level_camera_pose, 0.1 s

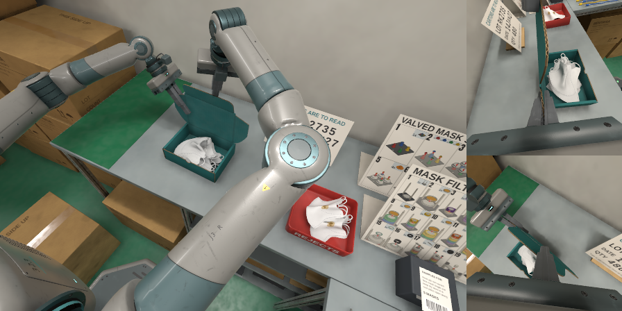R -27 469 610, -12 94 32, 99 11 7, 0. L -138 605 667, 54 81 -24, -42 1 -91, 3. Base. Camera 750, 6 80 60, 100 -7 0
R493617402488594532599511507000 L466651417554581476458501409003 B500500500

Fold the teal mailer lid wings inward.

R490623395481597517598516515000 L466653417554581476459500409000
